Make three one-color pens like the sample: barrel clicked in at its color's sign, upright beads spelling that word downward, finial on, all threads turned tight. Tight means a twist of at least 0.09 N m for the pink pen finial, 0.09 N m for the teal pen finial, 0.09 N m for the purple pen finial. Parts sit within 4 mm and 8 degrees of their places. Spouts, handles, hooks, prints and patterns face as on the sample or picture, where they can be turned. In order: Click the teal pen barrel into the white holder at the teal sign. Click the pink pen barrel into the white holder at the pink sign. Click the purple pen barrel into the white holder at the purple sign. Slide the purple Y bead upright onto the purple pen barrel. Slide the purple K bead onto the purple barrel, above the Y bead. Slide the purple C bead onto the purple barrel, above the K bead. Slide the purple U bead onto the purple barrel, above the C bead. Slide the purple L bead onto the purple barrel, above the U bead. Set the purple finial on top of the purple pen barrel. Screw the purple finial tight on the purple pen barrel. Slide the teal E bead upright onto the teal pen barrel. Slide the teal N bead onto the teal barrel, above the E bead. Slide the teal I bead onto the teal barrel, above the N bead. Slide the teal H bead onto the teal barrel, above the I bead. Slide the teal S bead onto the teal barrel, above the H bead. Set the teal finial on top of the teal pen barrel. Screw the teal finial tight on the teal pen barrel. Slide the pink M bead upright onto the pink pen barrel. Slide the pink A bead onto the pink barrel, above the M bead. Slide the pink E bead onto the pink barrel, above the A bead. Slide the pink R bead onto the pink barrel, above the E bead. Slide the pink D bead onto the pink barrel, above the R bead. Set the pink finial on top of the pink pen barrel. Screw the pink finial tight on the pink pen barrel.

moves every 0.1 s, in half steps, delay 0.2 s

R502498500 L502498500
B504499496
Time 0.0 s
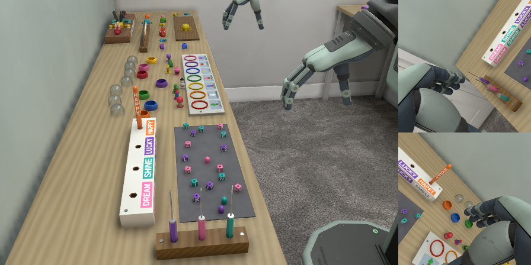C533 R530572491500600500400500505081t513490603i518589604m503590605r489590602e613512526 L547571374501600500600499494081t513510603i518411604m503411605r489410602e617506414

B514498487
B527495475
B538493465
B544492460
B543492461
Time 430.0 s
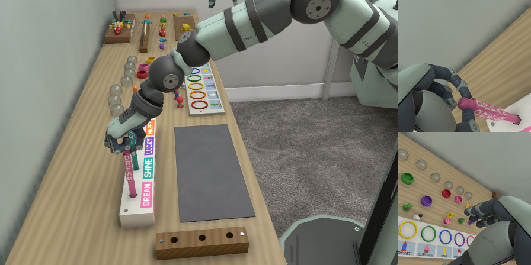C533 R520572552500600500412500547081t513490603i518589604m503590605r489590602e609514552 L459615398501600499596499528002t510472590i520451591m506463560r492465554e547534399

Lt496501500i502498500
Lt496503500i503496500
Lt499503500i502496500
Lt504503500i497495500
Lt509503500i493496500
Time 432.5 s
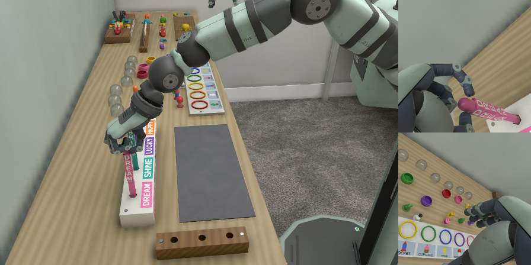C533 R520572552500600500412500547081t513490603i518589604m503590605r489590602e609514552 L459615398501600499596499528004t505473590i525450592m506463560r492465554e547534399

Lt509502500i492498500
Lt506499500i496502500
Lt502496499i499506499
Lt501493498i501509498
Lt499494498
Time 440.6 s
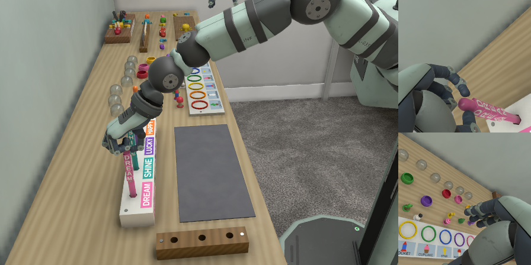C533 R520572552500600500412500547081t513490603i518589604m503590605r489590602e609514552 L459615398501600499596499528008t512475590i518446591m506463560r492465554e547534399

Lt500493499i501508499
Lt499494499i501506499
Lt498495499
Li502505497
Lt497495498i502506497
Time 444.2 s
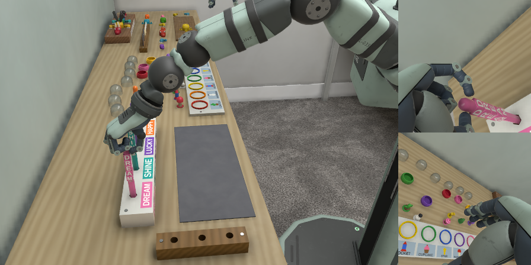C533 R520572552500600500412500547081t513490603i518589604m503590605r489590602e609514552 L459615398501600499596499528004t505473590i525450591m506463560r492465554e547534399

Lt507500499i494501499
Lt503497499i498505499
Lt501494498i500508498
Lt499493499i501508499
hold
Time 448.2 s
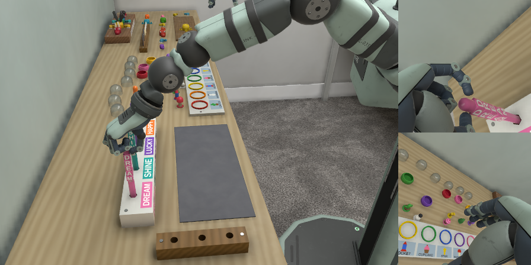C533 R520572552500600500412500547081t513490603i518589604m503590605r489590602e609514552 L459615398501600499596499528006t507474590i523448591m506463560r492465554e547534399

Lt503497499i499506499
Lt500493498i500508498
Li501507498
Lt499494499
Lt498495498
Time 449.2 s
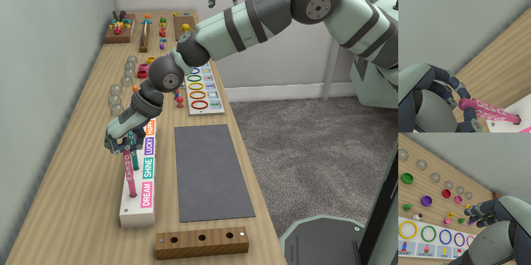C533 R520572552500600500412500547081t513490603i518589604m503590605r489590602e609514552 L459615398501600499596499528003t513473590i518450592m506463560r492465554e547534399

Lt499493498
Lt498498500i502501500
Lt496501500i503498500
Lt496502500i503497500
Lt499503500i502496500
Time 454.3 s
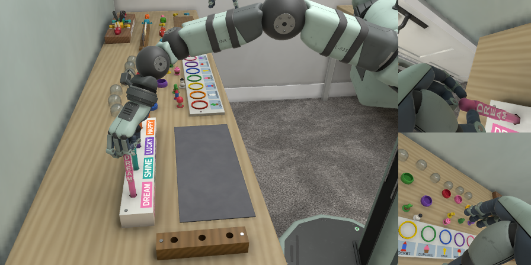C533 R520572552500600500412500547081t513490603i518589604m503590605r489590602e609514552 L459615398502600500556499583011t514477591i514444591m506464563r492466555e540547417

Lt500495500i501505500
hold
Li501505500
Lt500503499i500505500
Lt500500498i500503498m500500499
Lt501489494i502510493m500500498r500500498
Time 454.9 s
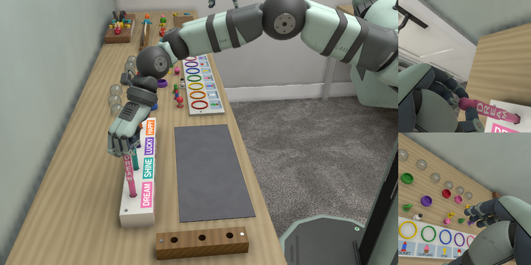C533 R520572552500600500412500547081t513490603i518589604m503590605r489590602e609514552 L459615398502600500556499583004t515473591i515449592m506464563r492466555e540547417

Lt503480489i504516488m500500497
Lt503478487i504519486m500500497r500500497
Lt503478487i505520486m500500497
Lm500500497r500500498
Lt501483491i503517490r500500498
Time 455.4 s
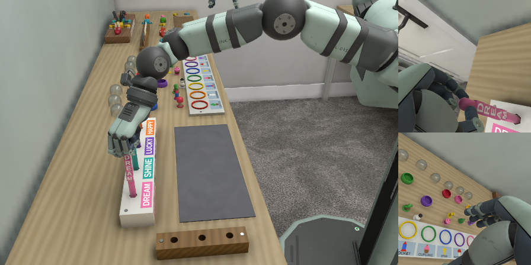C533 R520572552500600500412500547081t513490603i518589604m503590605r489590602e609514552 L459615397502600500556499583003t515473590i515451591m506464560r492466553e540547417

Lt501487493i503513492m500500497r500500498
L504498498500508500500t500490495i502511494r500500498
L502498498500522500500m500500497r500500498
L502498498500534500500r500500498
L504498500502540500500
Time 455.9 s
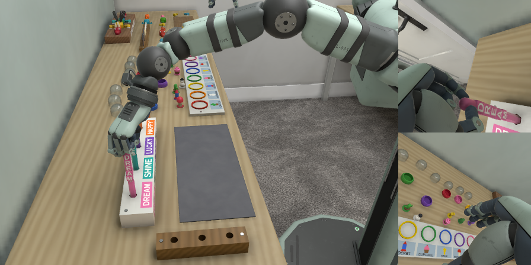C533 R520572552500600500412500547081t513490603i518589604m503590605r489590602e609514552 L459615397502600499559499581003t516473590i515451592m506464556r492466550e541546416

L502498500502542500500m500499498r500499498
L502498500500542500500
L502498500500540500500
L502498500500540500500
L502498500502540500500r499499499
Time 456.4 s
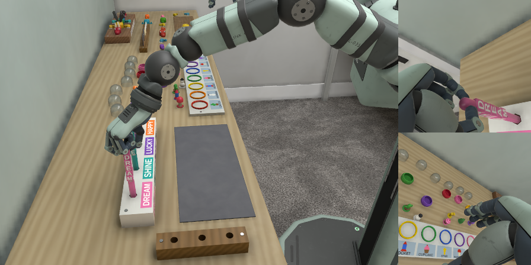C533 R520572552500600500412500547081t513490603i518589604m503590605r489590602e609514552 L459615398502600499584499554003t516473590i515451592m506463553r492465547e544537407

L502498500502540500500
L502498500500540500500
L502498500500542500500
L502498500500542500500
L502498500502540500500
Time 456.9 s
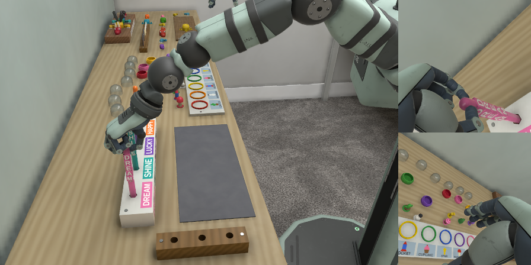C533 R520572552500600500412500547081t513490603i518589604m503590605r489590602e609514552 L459615398502600499598498520003t515473590i515451592m506463552r491464547e547534398

L504498500502540500500
L504498500500540500500
L502498500500540500500
L502498500500540500500
L504498500502540500500
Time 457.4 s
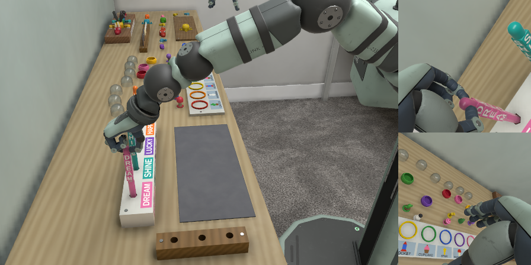C533 R520572552500600500412500547081t513490603i518589604m503590605r489590602e609514552 L459615398502600500599498483003t515473590i515451592m506463552r491464546e548535390

L504498500502540500500
L502498502500540500500
L502498502500540500500t499490496i502511493
L504498502500540500500
L504498502500540500500
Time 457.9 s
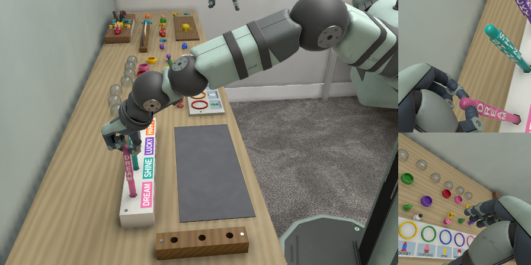C533 R520572552500600500412500547081t513490603i518589604m503590605r489590602e609514552 L459615398502600500586499449003t515473590i515451592m506463552r491464546e546541385

L504498500500534500500
hold
hold
hold
hold
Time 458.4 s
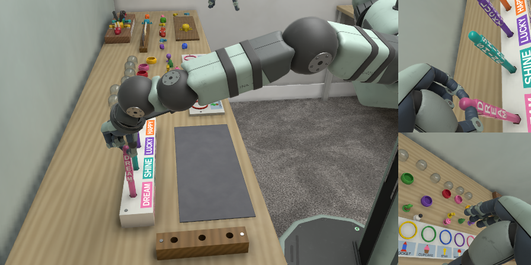C533 R520572552500600500412500547081t513490603i518589604m503590605r489590602e609514552 L458615398502600500569499428003t515473591i515451592m506463552r491464546e544550383

Lt500492496i502509494
Lt500497499i501504498
Lt500501500i500499500
hold
Lt500501500i500499500
Lt500501500i500499500
Lt500503500i500498500
Lt499504500i499496500
hold
Lt500501500m500501504r500501503
Lm500501506r500501504
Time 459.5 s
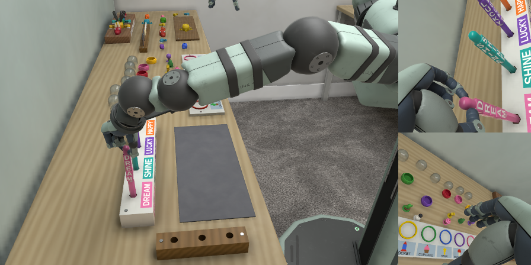C533 R520572552500600500412500547081t513490603i518589604m503590605r489590602e609514552 L459615398502600500570499428009t515476591i515447592m506463552r491464546e544550383

Lt500499500m500502506r500501504
Lm500500505r500501505
Lm500499504r500501505
hold
hold
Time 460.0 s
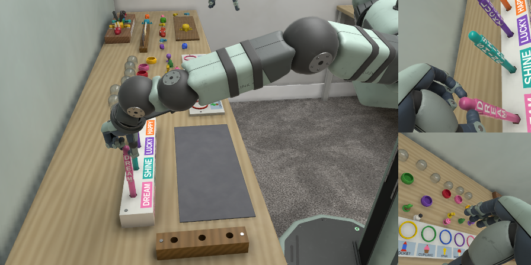C533 R520572552500600500412500547081t513490603i518589604m503590605r489590602e609514552 L459615398502600500570499428010t515477591i514445592m506464559r491465551e544550383

Lm500500501
hold
L504496502
hold
L504498502
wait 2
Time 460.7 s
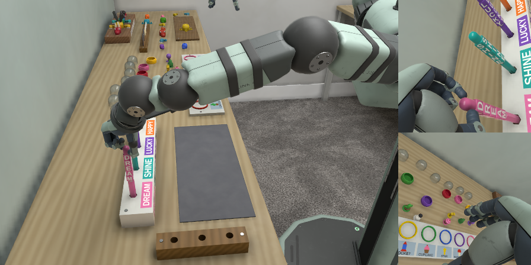C533 R520572552500600500412500547081t513490603i518589604m503590605r489590602e609514552 L459615398502600500570499428010t514477591i514444592m506463562r491466555e544550383

L504498500500496500500
L504498500500492500500
L504496502500482500500
L504496502500472500500
L504496502500466502500
L504498500500464502500
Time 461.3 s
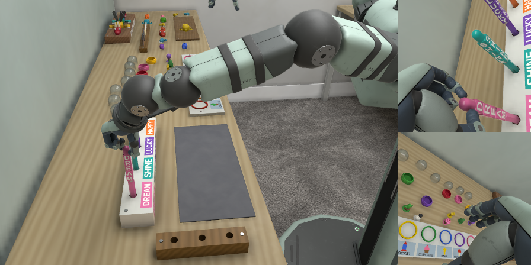C533 R520572552500600500412500547081t513490603i518589604m503590605r489590602e609514552 L459615398502600500576499435010t514477591i514444592m506463562r491466555e544548384

L504498500500464500500
L504498500500462500500
L504498500498462500500e505482512
L504498500498462500500
L504498500500464500500
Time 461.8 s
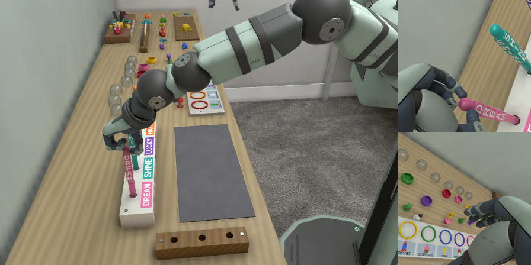C533 R520572552500600500412500547081t513490603i518589604m503590605r489590602e609514552 L459615398501600500593499464010t514477591i514444592m506463562r491466555e547539387

L502498500500464500500
L502498500500462500500
L504498502500462500500
L504498500500462500500
L504498500498462500500
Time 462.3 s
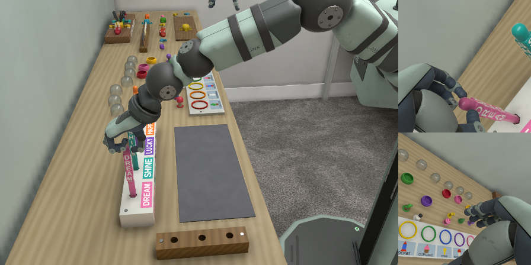C533 R520572552500600500412500547081t513490603i518589604m503590605r489590602e609514552 L459615398502600500600498497010t514477591i514444592m506463562r491466555e548535391

L502498500498464500500
L502498500500464500500
L504500500500462500500
L504500500500462500500
L502498500500462500500
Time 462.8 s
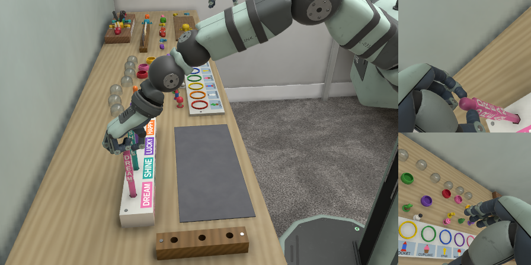C533 R520572552500600500412500547081t513490603i518589604m503590605r489590602e609514552 L459615398502600500595498531010t514477591i514444592m506463562r491466555e547534398

L502498500500462500500
L504498500500464500500
L504498500498464500500
L502498498498462500500
L502500498500462500500
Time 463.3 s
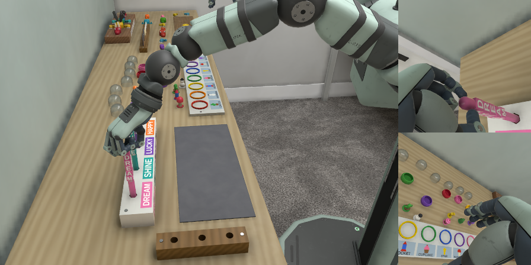C533 R520572552500600500412500547081t513490603i518589604m503590605r489590602e609514552 L460615398502600500579499561010t514477591i514444592m506463562r491466555e544537406

L504500498500466500500
L504498500500470500500
L504498500500478500500
L504498498500486500500
L504498498
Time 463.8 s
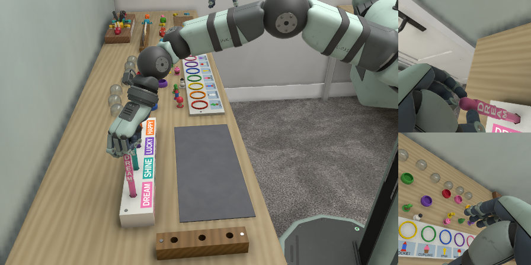C533 R520572552500600500412500547081t513490603i518589604m503590605r489590602e609514552 L459615398502600500557499582010t514477591i514444592m506463562r491466555e541545415

L504500498500498500500
hold
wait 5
L502498496
hold
L504500498
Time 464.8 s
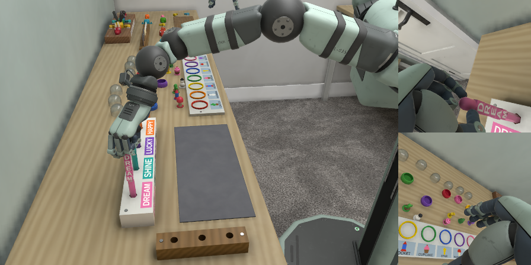C533 R520572552500600500412500547081t513490603i518589604m503590605r489590602e609514552 L459615398502600500553499585010t514477591i514444592m506463562r491466555e540548417

hold
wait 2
Lt500497500i500504500
Lt500495500i501506500
hold
Lt500499500i501506500
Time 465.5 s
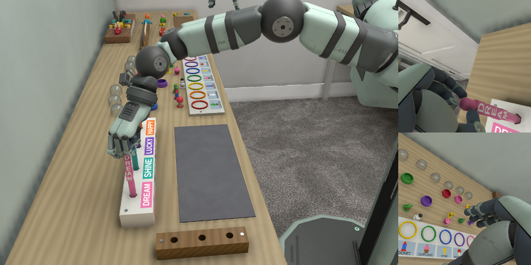C533 R520572552500600500412500547081t513490603i518589604m503590605r489590602e609514552 L459615397502600500553499585010t514477591i514445592m506463562r491466555e540548417

Lt500502499i500501499
Lt501493496i502509495m500500499r501500499
Lt502483490i503516488m500500497r501500498
L504498500t503477486i505520484
Lm500500497r500500498
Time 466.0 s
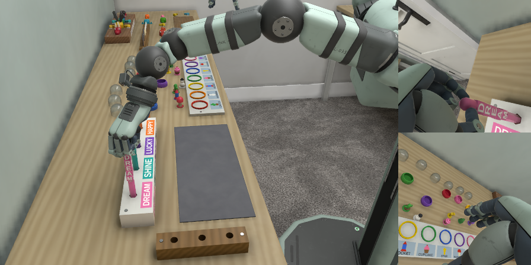C533 R520572552500600500412500547081t513490603i518589604m503590605r489590602e609514552 L459615397502600500553499585004t515474590i516451592m506463562r492466554e540548417

Lt503477486i504522484m500500497r500500498
Lt502481489i504519487r500500498
L504498500t501486492i503515490m500500497r500500498
Lt501490495i502512493r500500498
L504498500500508500500m500500498r500500498
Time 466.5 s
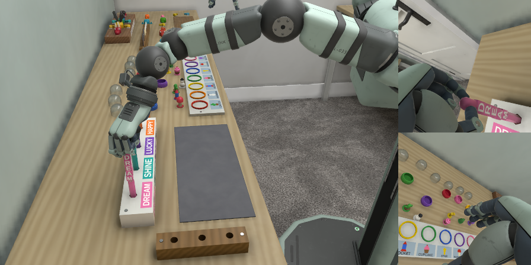C533 R520572552500600500412500547081t513490603i518589604m503590605r489590602e609514552 L459615397502600500553499585003t515473590i515451592m506463557r492466551e540548417

L502498500500524500500t501489494i501513492m500500498r500500498
L500500500500536500500t502486492i499515490m500500498r500499498
L502498502500542500500t503485491i499516489m500499498
L504498500500542500500t503484491
L502498500502540500500r500499499
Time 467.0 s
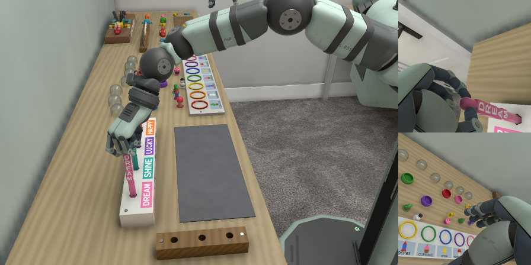C533 R520572552500600500412500547081t513490603i518589604m503590605r489590602e609514552 L459615397501600499568500574003t514473590i517451592m506463554r492466548e541543413

L502498500502540500500t501485492
L502498500500540500500t500489495i502512493m500500499
L502498502500540500500t500490495r499499499
L502498502500540500500
L502498502500542500500t501489495i499513492
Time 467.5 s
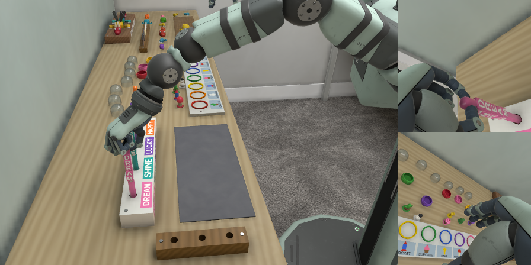C533 R520572552500600500412500547081t513490603i518589604m503590605r489590602e609514552 L459615397501600499590499544003t516473590i517451592m506462552r492464547e545536403

L504498502500542498500t502486493i499514490m500500501
L504498502500540498500t502485492i499516489
L504498502502540500500t502483491i501517488
L504496500502540500500t502481489i503519486
L504496500500540500500
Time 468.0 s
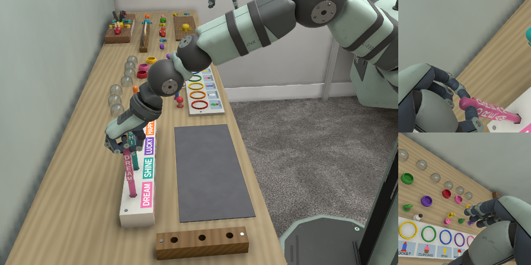C533 R520572552500600500412500547081t513490603i518589604m503590605r489590602e609514552 L459615398502600499600498508004t515473590i516451592m506462553r491464546e548534395

L504498502500540500500t502479487i504521483
L504498502500542500500t502480488i504520484
L504498502500542500500
L504498500500540500500t502482489i504519485
L504498502500540500500t502480487i505521483
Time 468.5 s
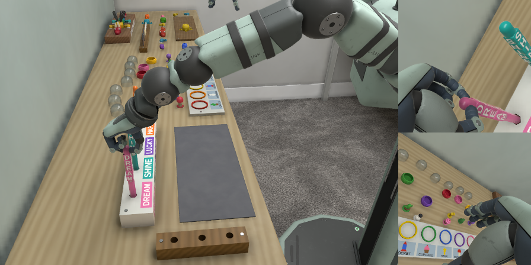C533 R520572552500600500412500547081t513490603i518589604m503590605r489590602e609514552 L459615398501600500596499471003t516473590i516451592m506462553r491464546e548537388

L504498502500540500500t502478486i505522482
L504498502500540500500
L504498502500540500500
L504498500500532500500
L504498500500516500500
